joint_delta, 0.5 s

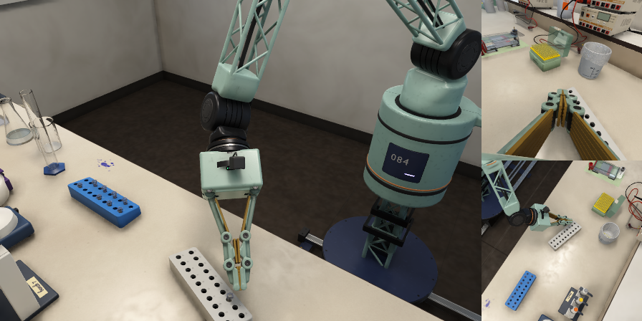R joints 25 48 110 96 49 27, 898 -124 978, 61 55 -58, 67 -74 0, 0. Torso joints 165. Camera 1232 118 1537, -66 -47 -58, -58 81 0

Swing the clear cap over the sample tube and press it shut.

R496494514509500491500
